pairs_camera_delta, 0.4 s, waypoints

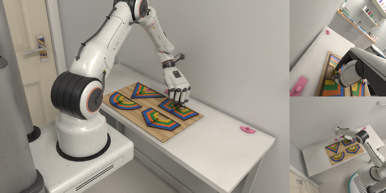R 170 41 1238, -4 88 47, 50 43 -75, 6, tips 22 46 177, 23 86 179, 9 62 98, -14 57 87, -31 56 79. Base. Camera 690, 3 -86 -51

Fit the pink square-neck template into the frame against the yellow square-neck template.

position x=+3 y=-24 z=-2 rotation rx=+0.4 ry=-3.1 rz=-2.4 grip=+1 thumb thumb_x=+0 thumb_y=+0 thumb_z=+0 index index_x=+0 index_y=-1 index_z=+0 middle middle_x=+0 middle_y=+1 middle_z=+6 ring ring_x=+0 ring_y=+0 ring_z=+6 little little_x=+1 little_y=+0 little_z=+4
